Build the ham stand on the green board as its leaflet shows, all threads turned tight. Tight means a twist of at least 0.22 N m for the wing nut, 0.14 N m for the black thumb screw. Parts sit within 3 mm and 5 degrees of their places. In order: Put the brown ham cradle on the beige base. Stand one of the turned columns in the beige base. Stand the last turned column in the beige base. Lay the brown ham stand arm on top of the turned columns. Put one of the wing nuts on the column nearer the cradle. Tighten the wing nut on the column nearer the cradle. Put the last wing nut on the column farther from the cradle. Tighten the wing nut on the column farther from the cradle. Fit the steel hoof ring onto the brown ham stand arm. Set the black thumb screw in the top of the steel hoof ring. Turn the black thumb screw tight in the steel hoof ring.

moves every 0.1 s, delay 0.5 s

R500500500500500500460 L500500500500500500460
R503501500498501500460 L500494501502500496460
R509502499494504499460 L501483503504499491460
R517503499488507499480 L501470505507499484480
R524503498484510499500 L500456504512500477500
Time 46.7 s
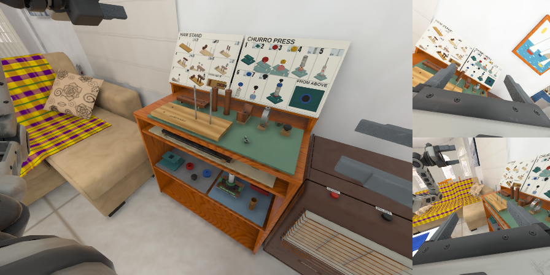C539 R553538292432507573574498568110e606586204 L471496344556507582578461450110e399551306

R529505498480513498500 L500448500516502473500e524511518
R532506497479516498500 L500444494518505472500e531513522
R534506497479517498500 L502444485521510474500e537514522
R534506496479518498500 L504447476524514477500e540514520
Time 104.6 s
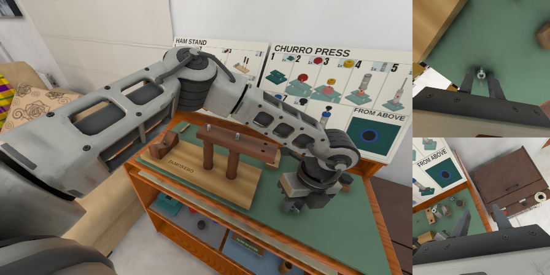C539 R616546282535585540575500434050e626539207 L559606300500600500600500508016e493524316

L500467504500498500500
L500456506500497501500
L500450508500496501500
L500447509500496500500
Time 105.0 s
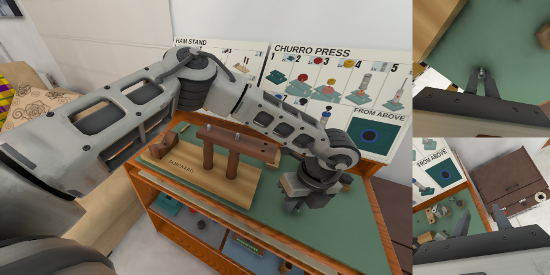C539 R616546282535585540575500434050e626539207 L559605300500600500600500508015e493524316

L500446509500496500500
L500446509500496500500
L500446509500495500500
L500446509500495500500
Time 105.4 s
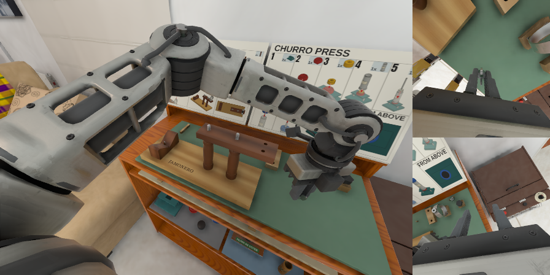C539 R616546282535585540575500434050e626539207 L559586303500600500599500512015e490515316

L500447508500496500500
L500447509500496501500
L496448511500495501500
L491450514500495500500
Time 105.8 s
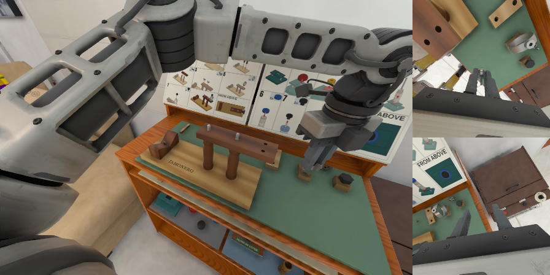C539 R616546282535585540575500434050e626539207 L559562307500600500598500518015e487505313

L480456519500495500500
L471464523500494500500
L462476527500494500500
L457486528500495500500
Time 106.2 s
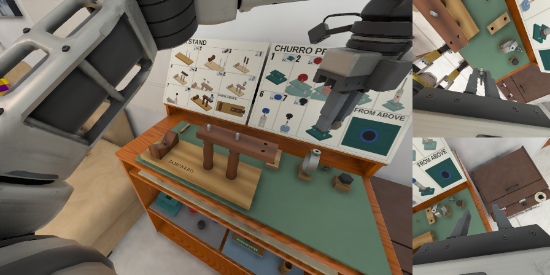C539 R616546282535585540575500434050e626539207 L559542310500600500597500524015e487498309

L454495528500495500500
L453499528500495500500
L452505526500496501500
L453511523500496501500
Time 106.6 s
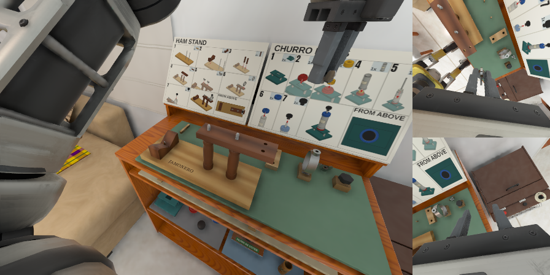C539 R616546282535585540575500434050e626539207 L547523320500600500594500533015e479491309

L457523517500495501500e456509508
L463534509500494500500
L471542500500494500500
L477547494500495500500
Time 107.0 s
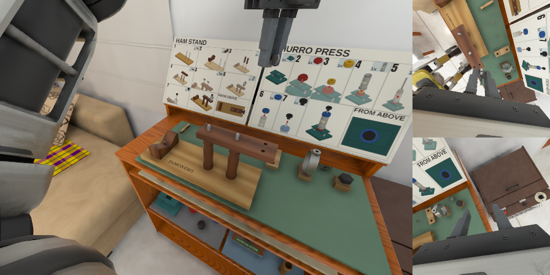C539 R616546282535585540575500434050e626539207 L529522331501600500592500539015e465491314

L482547492500496500500
L485543492499497500500
L491533494499498500500
L496523497
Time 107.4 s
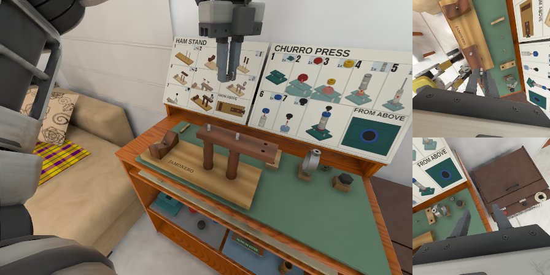C539 R616546282535585540575500434050e626539207 L511534337500600500589500546015e446496318

L499512499
hold
hold
hold
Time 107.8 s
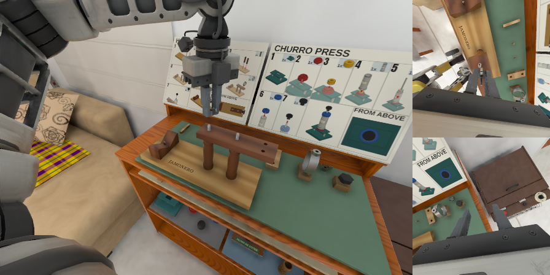C539 R616546282535585540575500434050e626539207 L504553334500600499586500551015e434504320

L500500500
L500502500
L500504500
L500505500
L500505500
L500505500
L500506500
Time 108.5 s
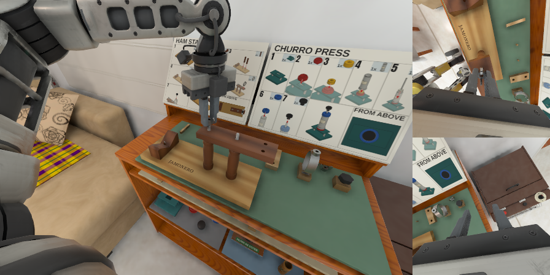C539 R616546282535585540575500434050e626539207 L503558334500600499586500551015e432507321

L500506500
L500504500
hold
hold
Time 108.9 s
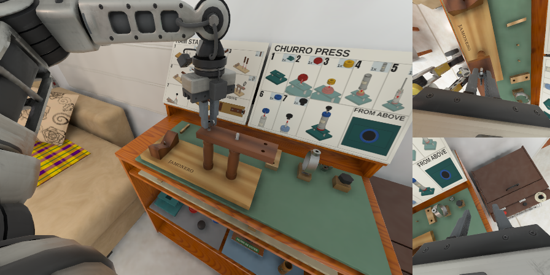C539 R616546282535585540575500434050e626539207 L503560334500600499586500551015e432508322

L500501500500509500500
L500501500501521500500
L500501500501535500500e500502501
L500501500500545500500
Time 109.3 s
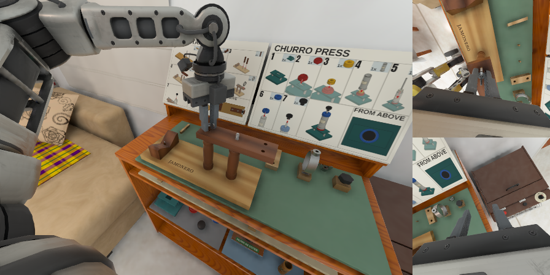C539 R616546282535585540575500434050e626539207 L503562334500600499586500551015e432508322

L500501500500550500500
L500501500500548499500
L500501500500531499500
hold
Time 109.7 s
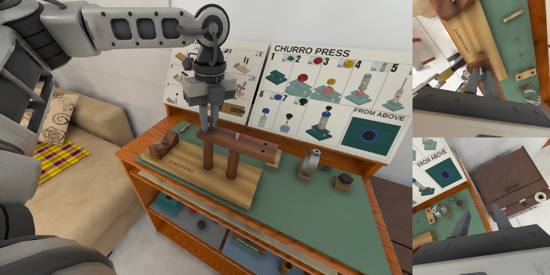C539 R616546282535585540575500434050e626539207 L503562334500600500595500532015e432509322

L501501500500502500500
hold
hold
L500501500500500500525
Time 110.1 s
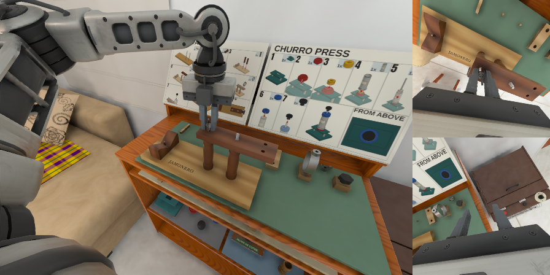C539 R616547282535585540575500434050e626539207 L503562334500600500594500465015e432512323

hold
hold
hold
L500499501
L497496502
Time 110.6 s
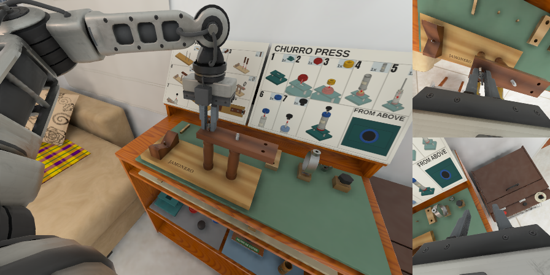C539 R616546282535585540575500434050e626539207 L503562334500600500592500461014e432512323

L493493502
L492492496500498500500
L492494488500496500500
L487497487500494500500e486496493
L482499491500493500500
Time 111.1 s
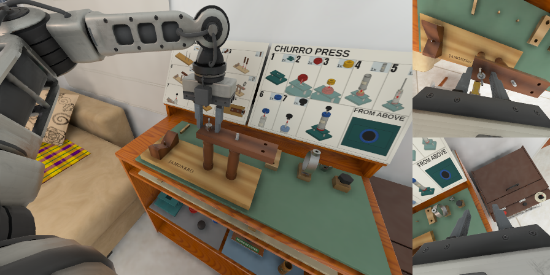C539 R616546282535585540575500434050e626539207 L503562334500600500592500461039e432512323

L481500501500493500500
L484500511500493500500
L491500520500492500500
L500501524500492500500
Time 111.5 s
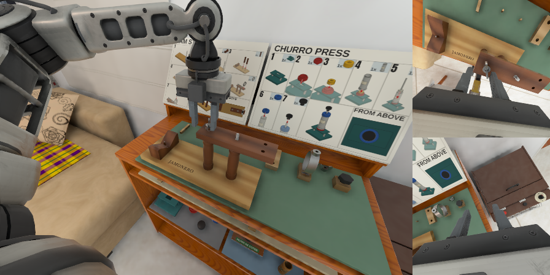C539 R616547282535585540575500434050e626539207 L499559331500600500594500465039e429511322

L509501522500493501500
L515501517500493500500
L519500506500493500500
L519500495500493500500
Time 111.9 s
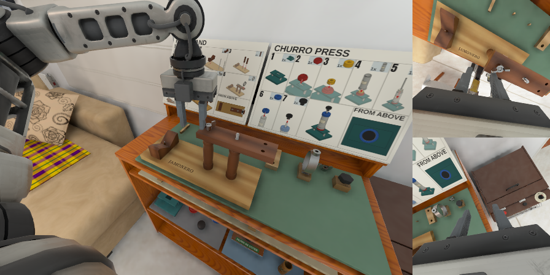C539 R616546282535585540575500434050e626539207 L492559333501600500597499475040e422512319

L516500485501493500500
L511500477501493500500
L502500474500493499500
L494500474499493499500
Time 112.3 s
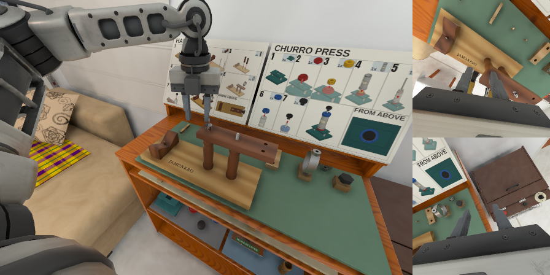C539 R616546282535585540575500434050e626539207 L496559341500600500599500486039e426512321

L487500481500493500500
L482500489500493500500e483499493
L481500501499493500500e482501493
L482500511499493500500
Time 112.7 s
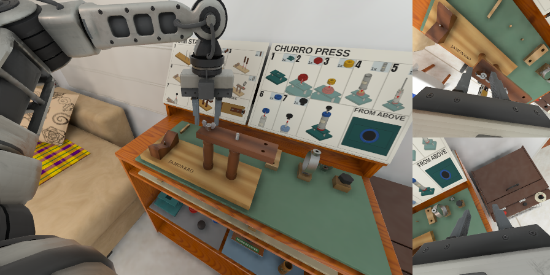C539 R616546282535585540575500434050e626539207 L502559332500600500600500498040e430510322

L488501520500493501500
L495501524500493501500
L504500523500493500500
L512500517500493500500
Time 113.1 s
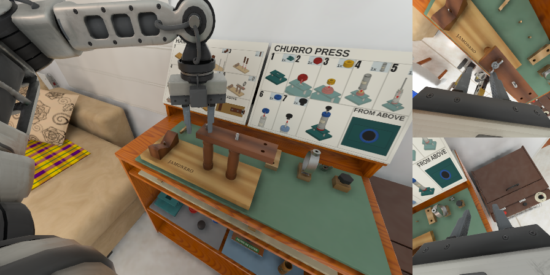C539 R616547282535585540575500434050e626539207 L496559327501600501600499507040e425510320

L518500507501493500500
L521500497501492500500
L519501487500492500500
L515500479500493500500
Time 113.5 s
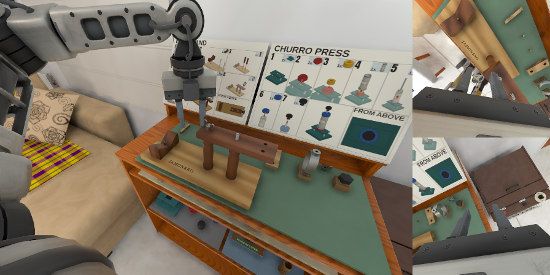C539 R616546282535585540575500434050e626539207 L492559336500600500598500518039e422511319

L507500474500494500500
L499500473500493500500
L490500481500493499500e487497494
L484500489500493499500e481498492
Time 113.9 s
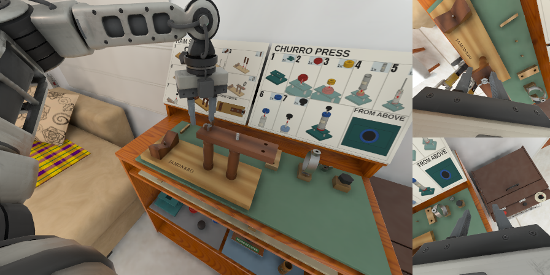C539 R616546282535585540575500434050e626539207 L500559337500600500596500529039e429510321

L480500499499493500500
L480500509499493501500
L484500518500493501500
L491500523500493500500
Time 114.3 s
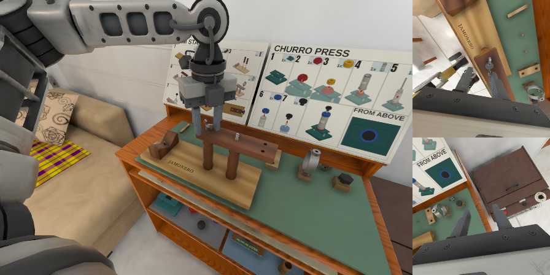C539 R616546282535585540575500434050e626539207 L501560327500600501592500539040e430508321

L501501522500493500500
L510501518500493500500
L518500508501492500500
L522500500501492500500
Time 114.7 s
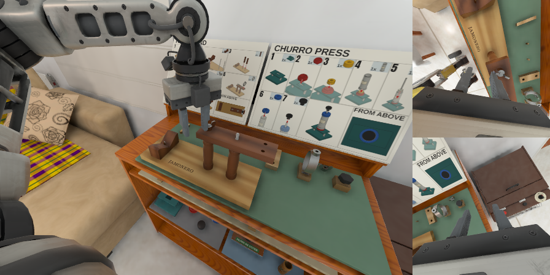C539 R616546282535585540575500434050e626539207 L493559329500600500587500549039e422509318

L523500489500493500500
L520500481500493500500
L512500476500493500500
L502500476500493500500
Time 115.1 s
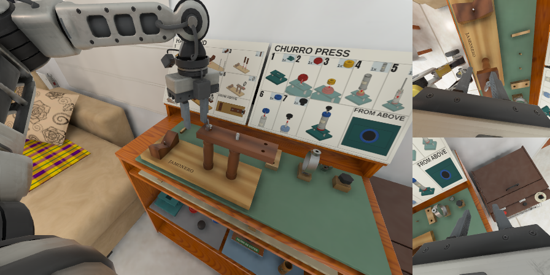C539 R616546282535585540575500434050e626539207 L495560336500600500582500557039e424509319

L492500481500493499500
L485500488500493499500
L480500498500493500500
L478501507499493501500e481502493
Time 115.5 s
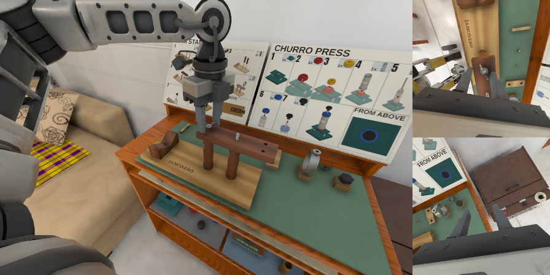C539 R616546282535585540575500434050e626539207 L504560329500600500574500567040e432506321

L482501515499493501500
L488500520500493500500
L499500521500493500500
L509500518500493500500
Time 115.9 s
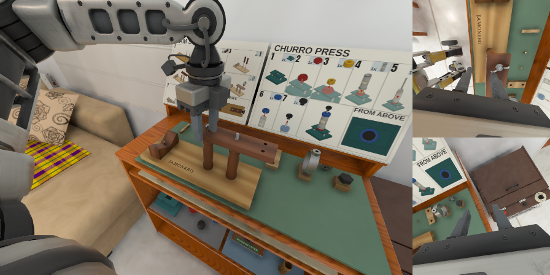C539 R616546282535585540575500434050e626539207 L500560324501600501567499574040e428506320

L518501510501493500500
L522501501501493500500
L520500494500494500500
L516500491500495500500
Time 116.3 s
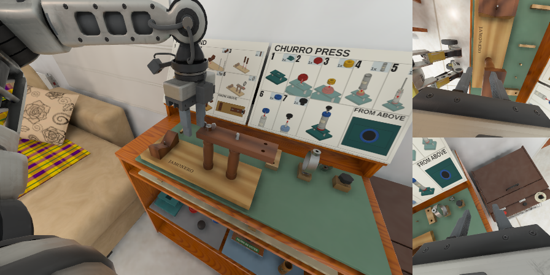C539 R617546282535585540575500434050e626539207 L494560331501600500558500581039e423507318

L508505498
L500509507
L497507509
hold
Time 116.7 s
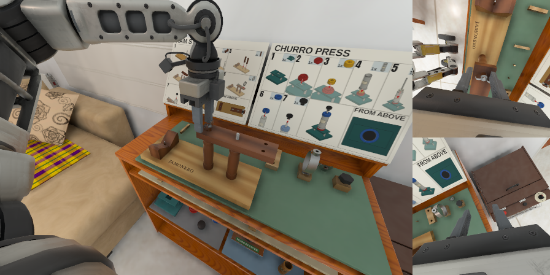C539 R616546282535585540575500434050e626539207 L501560333500600500550500586039e429506320

hold
hold
L500500500500500500460
hold
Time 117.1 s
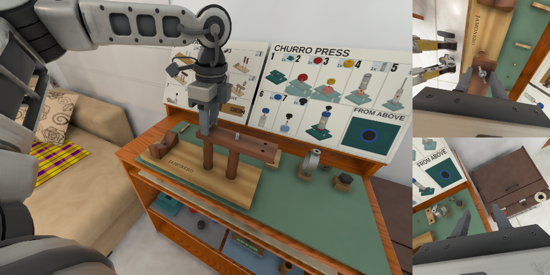C539 R616546282535585540575500434050e626539207 L503562333500600500548500588039e432506321

hold
hold
L500500500500502500500
L501500500500512500500
L501500500500522500500
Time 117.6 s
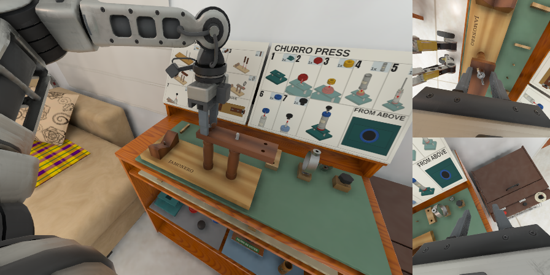C539 R616546282535585540575500434050e626539207 L503563334500600500548500588034e432506321

L501500500500528500500
L500500500500529500500
L500500500500530500500e500502501
L501500500500529500500
